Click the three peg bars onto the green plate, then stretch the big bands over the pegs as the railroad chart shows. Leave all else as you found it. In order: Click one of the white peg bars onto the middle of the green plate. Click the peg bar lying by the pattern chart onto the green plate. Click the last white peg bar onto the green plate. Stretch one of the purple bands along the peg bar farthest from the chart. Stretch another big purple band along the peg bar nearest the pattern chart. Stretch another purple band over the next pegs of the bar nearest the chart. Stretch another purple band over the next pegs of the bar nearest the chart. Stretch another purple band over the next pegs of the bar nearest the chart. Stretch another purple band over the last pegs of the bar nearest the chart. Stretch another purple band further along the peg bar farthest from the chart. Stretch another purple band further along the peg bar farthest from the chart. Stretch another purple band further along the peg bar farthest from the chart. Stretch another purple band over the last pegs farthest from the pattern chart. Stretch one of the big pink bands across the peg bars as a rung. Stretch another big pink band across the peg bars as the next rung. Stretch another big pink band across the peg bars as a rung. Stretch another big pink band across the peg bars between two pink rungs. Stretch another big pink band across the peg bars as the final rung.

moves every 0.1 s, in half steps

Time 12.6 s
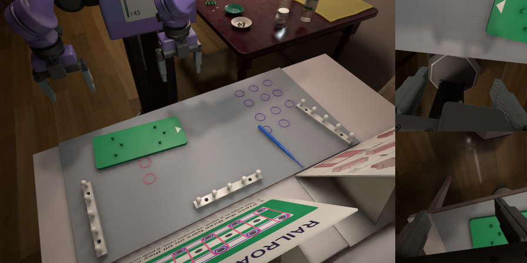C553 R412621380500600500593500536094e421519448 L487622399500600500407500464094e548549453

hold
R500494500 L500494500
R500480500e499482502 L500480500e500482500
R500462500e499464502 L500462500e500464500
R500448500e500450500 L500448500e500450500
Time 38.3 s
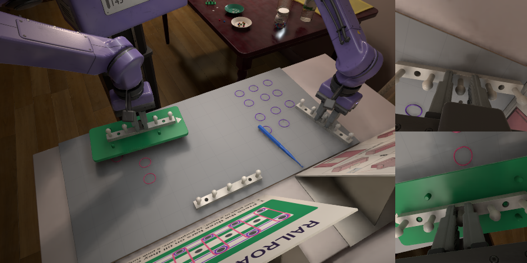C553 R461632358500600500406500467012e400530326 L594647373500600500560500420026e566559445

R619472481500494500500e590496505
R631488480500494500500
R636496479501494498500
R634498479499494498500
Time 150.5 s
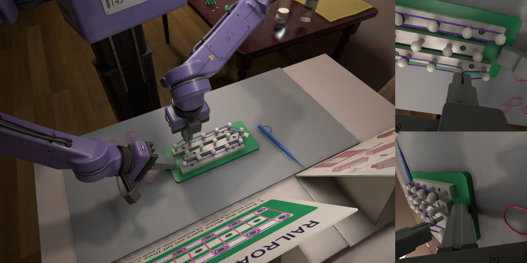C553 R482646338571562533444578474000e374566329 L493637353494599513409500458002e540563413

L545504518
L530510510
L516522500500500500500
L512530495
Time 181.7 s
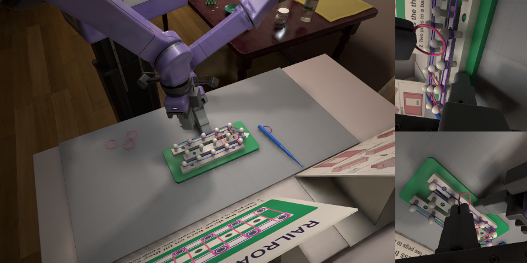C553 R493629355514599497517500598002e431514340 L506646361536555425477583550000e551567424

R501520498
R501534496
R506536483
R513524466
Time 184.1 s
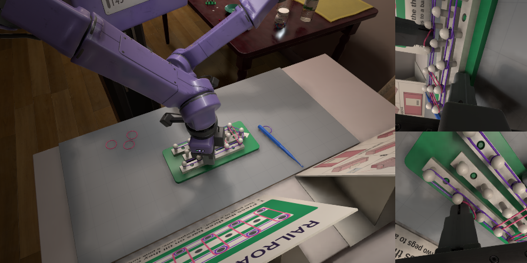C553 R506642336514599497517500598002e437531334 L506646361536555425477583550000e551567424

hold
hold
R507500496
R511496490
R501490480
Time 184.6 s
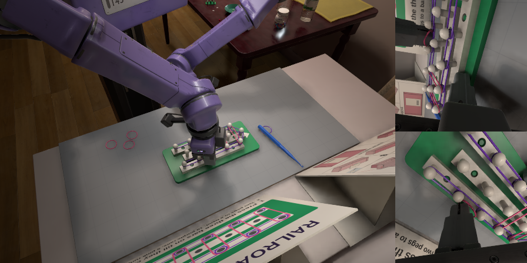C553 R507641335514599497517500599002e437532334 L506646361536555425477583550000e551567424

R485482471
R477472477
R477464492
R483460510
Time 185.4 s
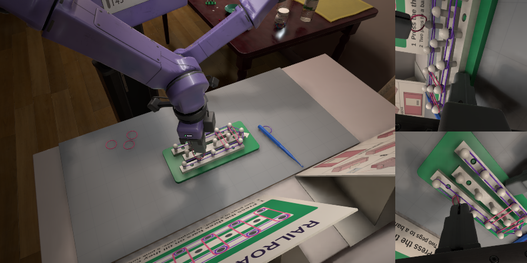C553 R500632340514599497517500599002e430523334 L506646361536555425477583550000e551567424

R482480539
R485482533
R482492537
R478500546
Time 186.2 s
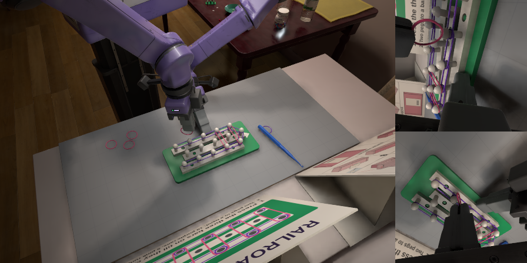C553 R493629354514599497517500598002e431514340 L506646361536555425477583550000e551567424

R496502507502500501500
hold
R501502498
hold
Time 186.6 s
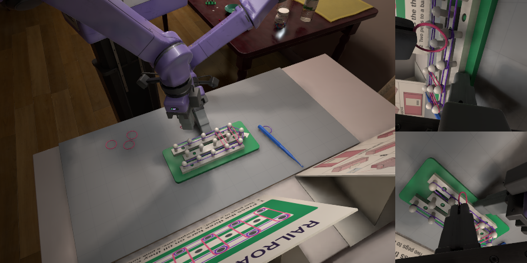C553 R493629355514599498517500598002e431514340 L506646361536555425477583550000e551567424

hold
hold
hold
R502502499
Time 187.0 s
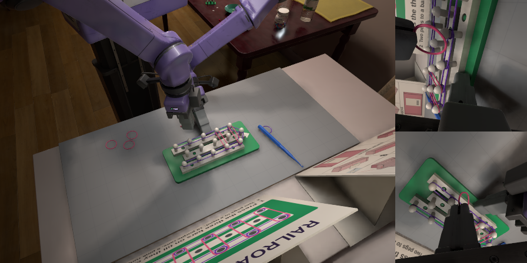C553 R493629355514599498517500598002e431514340 L506646361536555425477583550000e551567424

hold
hold
hold
hold
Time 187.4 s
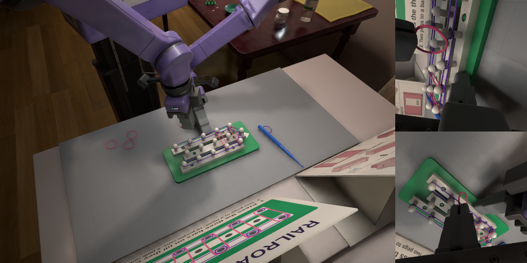C553 R493629355514599498517500598002e431514340 L506646361536555425477583550000e551567424

hold
hold
hold
R504518499
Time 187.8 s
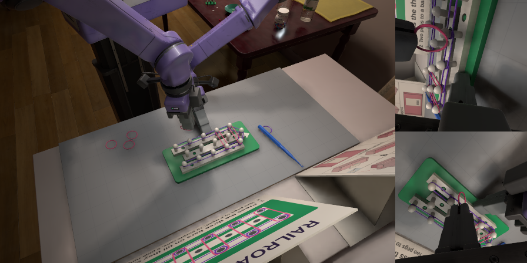C553 R493630355514599498517500598002e431514340 L506646361536555425477583550000e551567424

R509532496
R512534485
R514524469
R513514458
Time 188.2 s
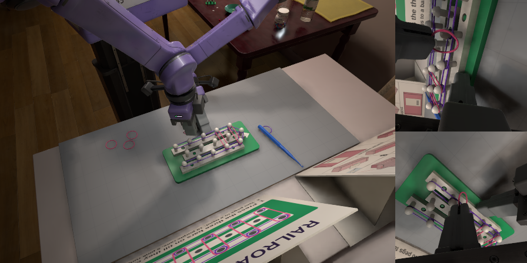C553 R495634353513599498517500599002e434517339 L506646361536555425477583550000e551567424

R510512455
R508512454
R509514451
R519510441e489528479
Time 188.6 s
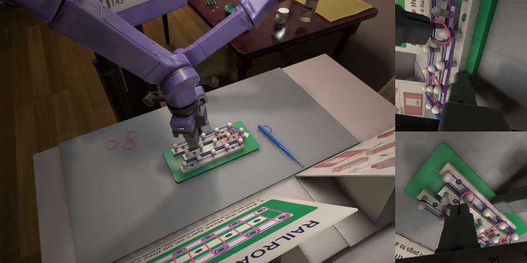C553 R497636345513599498517500599002e432520336 L506646361536555425477583550000e551567424

R530506431e493536478
R540502426e495540478
R540502428e498536483
R529504444e501530488
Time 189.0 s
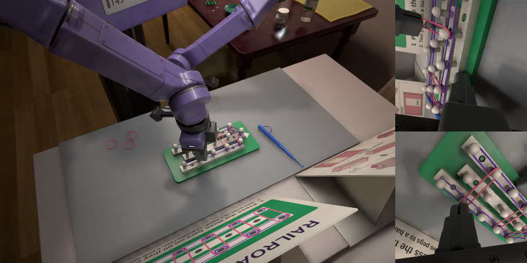C553 R502637335513599499517499598002e431527333 L506646361536555425477583550000e551567424

R516510461e502520492
R505522474e503516495
R498530483e505514497
R512528495e516516502
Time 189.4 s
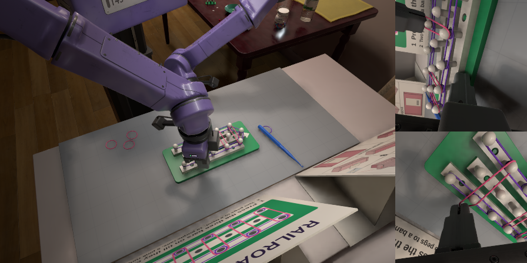C553 R503640332513599499517499598002e432531331 L506646361536555425477583550000e551567423

R529520508
R537510518
R532504521
R514506516
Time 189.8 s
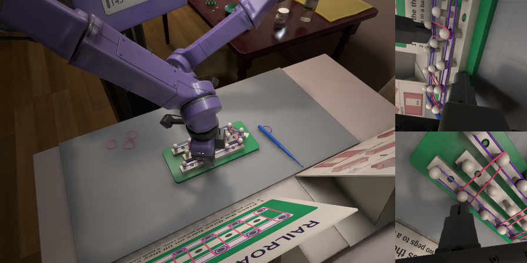C553 R507641335513599498517500599002e436532333 L506646361536555425477583550000e551567424

R500506508499500498500
R497506503
R499504502
hold
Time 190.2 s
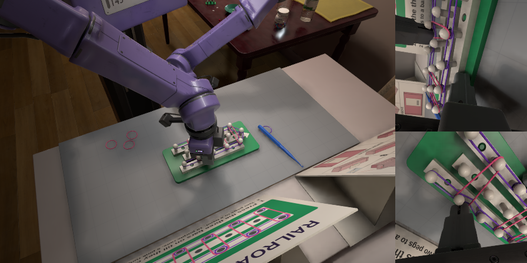C553 R506642336513599498517500599002e437531334 L506646361536555425477583550000e551567424

hold
hold
R504504499500500500510
R504504499500500500508
hold
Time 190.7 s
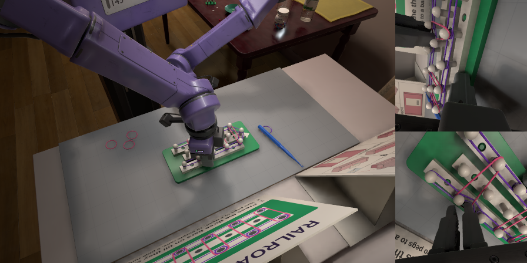C553 R506642336513599498517500599009e437531334 L506646361536555425477583550000e551567424

hold
R502492499
R502474499
R494452500501506498500 L500510500
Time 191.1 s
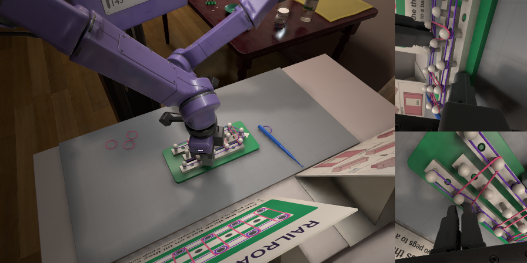C553 R506640336513599498517500599009e436530334 L506646361536555425477583550000e551567424

R476432506501514498500e462446504 L500502500
R443440514500526500500 L497490497
R407470523499534502500 L485478494
R378504532501540502500 L469474486
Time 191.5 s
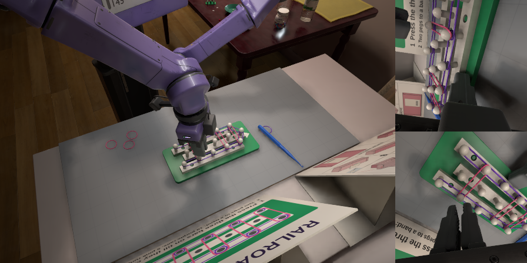C553 R499631337513599496529500596009e430520335 L506645360535557426476582552000e551565423

R366524538501542502500e470438527 L451480481
R362530538502544501500e485440535 L448500478
R362532536500544500500e506442547 L459518481
R363532535500544500500e521448553 L476530490
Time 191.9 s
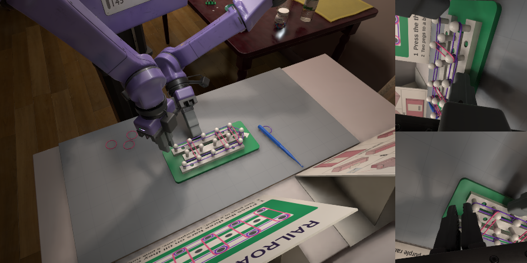C553 R476635343512599493552500586009e426509341 L498644357535557426476582552000e546567419

R365530535499542502500e503472528 L491530496
R375532536501540502500 L498524501
R391534531501536502500
R416544521502530501500
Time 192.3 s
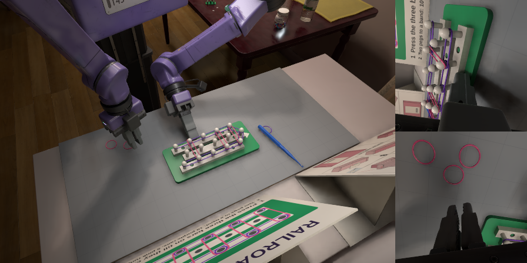C553 R455640349509599491570500571009e422508341 L497646357536556425476583550000e544570418

R446552511500520500500
R471550507498512499500
R489542503498506499500
R496528499
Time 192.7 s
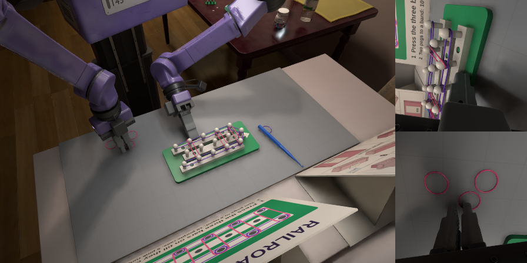C553 R447648351509599489576500564009e415519331 L497646357536555425476583550000e544570418

R501516498
hold
hold
hold
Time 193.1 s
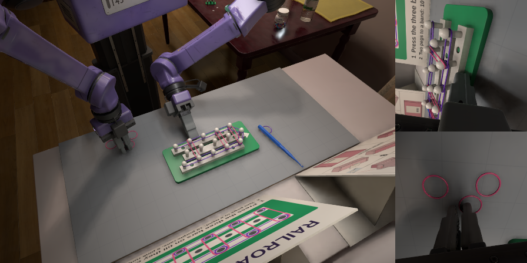C553 R447650351509599489577500564009e415521330 L497646357536555425477583550000e544570418

R501504496502500501497
hold
R501504496500500500497
hold
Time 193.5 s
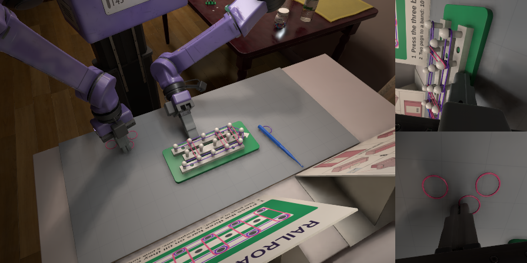C553 R447650351509599489577500564001e415521331 L497646357536555425476583550000e544570418

hold
R501504496500500500505
R502496499
R508480502
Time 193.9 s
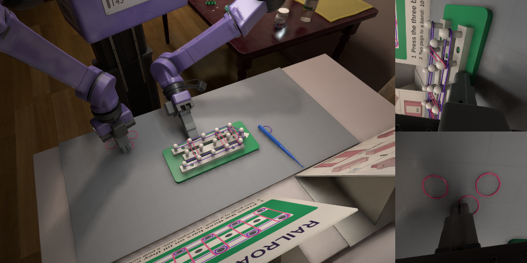C553 R447650351509599489577500564002e415521330 L497646357536555425477583550000e544570418

R514466508502500501500
R523460516503500503500e534448538
R531458525505500505500
R540450529506500508500
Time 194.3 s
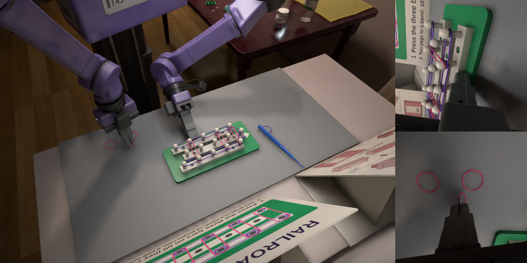C553 R451643355507599491577501564002e419513336 L497646357536555425477583550000e544570418

R551444511506492508500
R564442475505478505500e516442558
R581444445502464501500e470476511
R593448429503456497500e442512470
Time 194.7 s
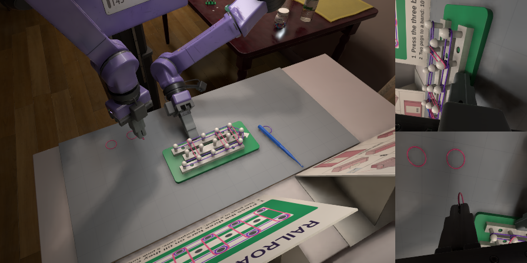C553 R462633351505600493568502573002e423504345 L497646357536555425476583550000e544570418

R603456444501452496500e461530459
R613470478501452496500
R622486515499452496500
R625500543499452496500
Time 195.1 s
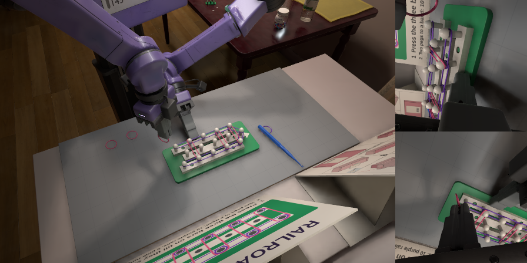C553 R481628348509599495545500589002e421509340 L497646357536555425477583550000e544570418

R620506556500454494500e580538504
R609510557500458494500e573538507
R588508550500464494500e560534507
R567508538499472496500e546526506
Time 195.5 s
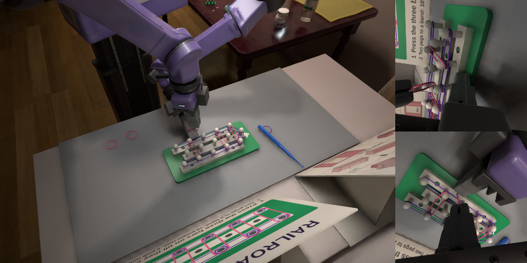C553 R499629358512599497523500597002e434515341 L497646357536555425476583550000e544570418

R543506524499482498500e530518504
Re516510502
R510502503
hold
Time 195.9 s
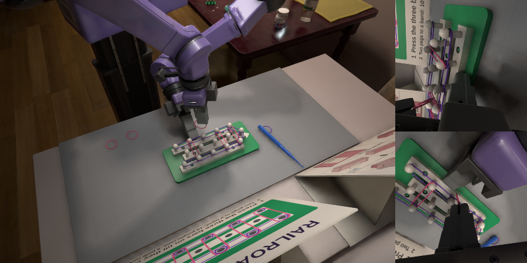C553 R503629360513599497517500599002e438517341 L497646357536555425476583550000e544570418

hold
hold
hold
hold
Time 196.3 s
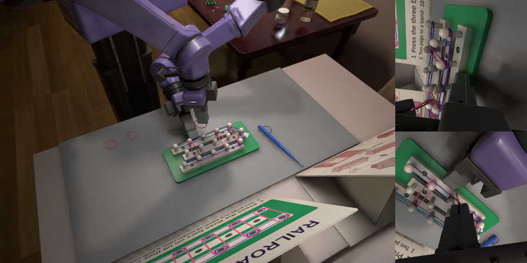C553 R503629360513599497517500599002e438517342 L497646357536555425476583550000e544570418

R499502496
hold
hold
R499502498
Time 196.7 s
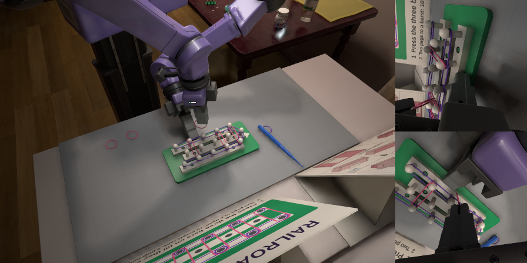C553 R503629360513599497517500599002e438517342 L497646357536555425476583550000e544570418

hold
hold
hold
hold
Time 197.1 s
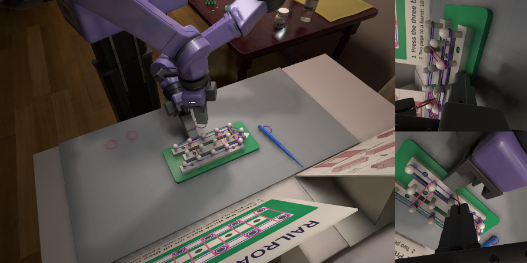C553 R502629360513599497517500599002e438517342 L497646357536555425476583550000e544570418

hold
R501504496
R501518496
R503532495501500498500
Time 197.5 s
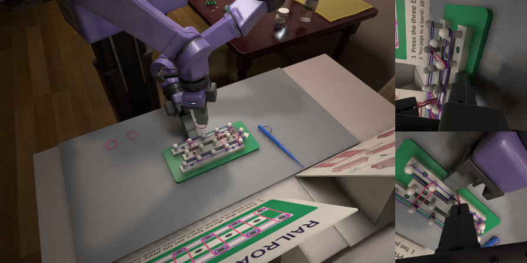C553 R502631360513599497517500598002e438517342 L497646357536555425476583550000e544570418

R507532481
R513522466
R513512458
R509512457
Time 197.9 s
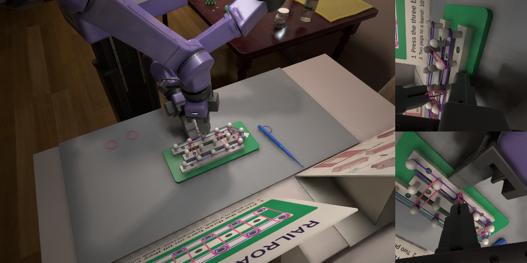C553 R504634355514599498517500599002e439521340 L497646357536555425476583550000e544570418

R509512457
R514514454
R525510443e493536478
R534506432
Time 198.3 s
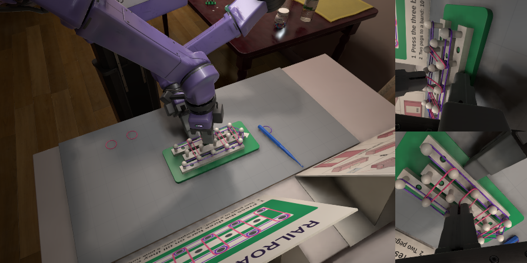C553 R507636347514599498517500599002e438525337 L497646357536555425476583550000e544570418

R540502426
R540500428
R529504444
R516510461
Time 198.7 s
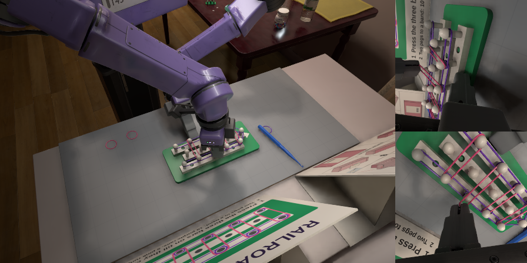C553 R513637337514599498517499599002e438531334 L497646357536555425476583550000e544570418

R502522476
R496530483
R510528494
R529520508e525520508
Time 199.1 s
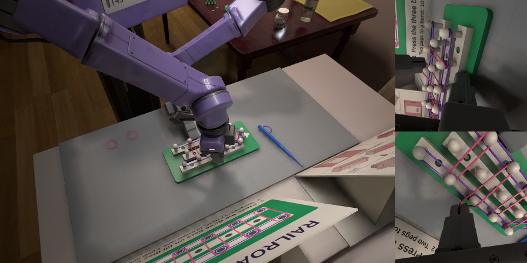C553 R513640336514599499517499598002e439534334 L497646357536555425477583550000e544570418

R535512517
R532506521
R514504516
R499506510
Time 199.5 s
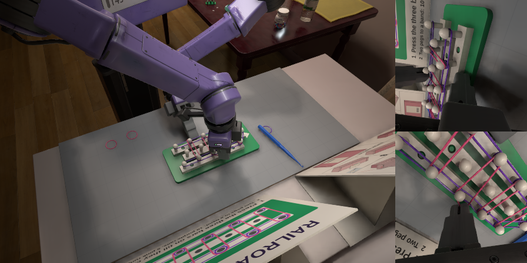C553 R516641340513599498517500599002e443536336 L497646357536555425477583550000e544570418

R495506505501500498500
hold
hold
hold
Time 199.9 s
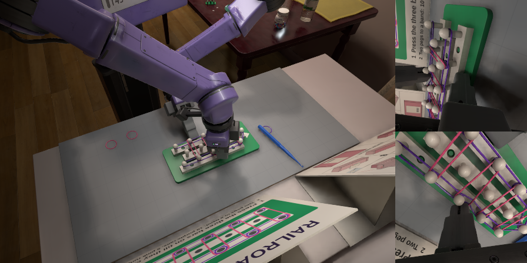C553 R515642340514599498517500599002e443535336 L497646357536555425477583550000e544570418

R502502499500500500510
R502502499500500500508
hold
hold
R502494499
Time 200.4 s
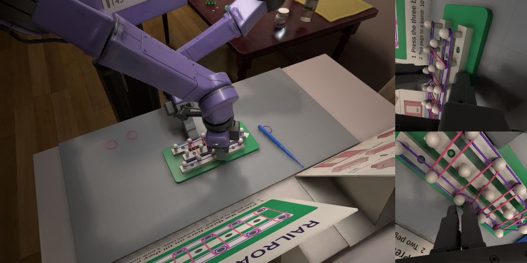C553 R515642340513599498517500599009e443535336 L497646357536555425477583550000e544570418

R502478499
R498456499501502498500
R488432499501504498500
R456434501500508500500
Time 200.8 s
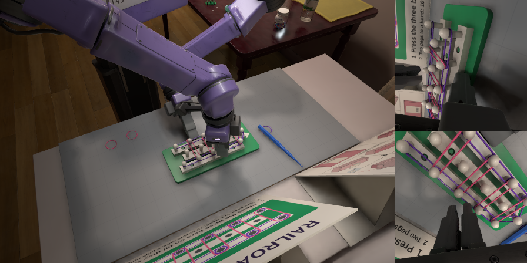C553 R515636340514599498518500598009e441531336 L497646357536555425476583550000e544570418

R419456502500512500500e434440491
R388486502502516501500
R373506502502516501500
R369516503501516502500
